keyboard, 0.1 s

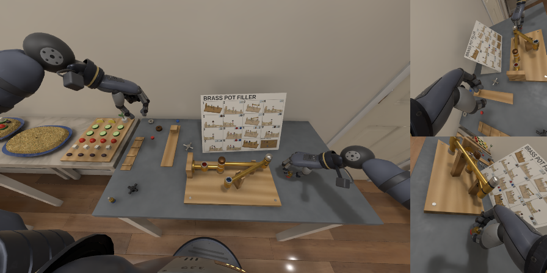R 375 551 287, 0 100 0, -82 0 57, 12, tips 16 33 124, 24 60 125, 5 61 125, -10 41 57, -22 41 51. L -231 289 373, 0 100 0, -81 0 -58, 22, tips 15 -28 125, 23 -65 126, 6 -65 125, -10 -40 66, -21 -39 59. Base. Camera 610, 0 74 68, 100 0 0

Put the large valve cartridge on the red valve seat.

R> a9 r21 s2 x12 little 0 1 0
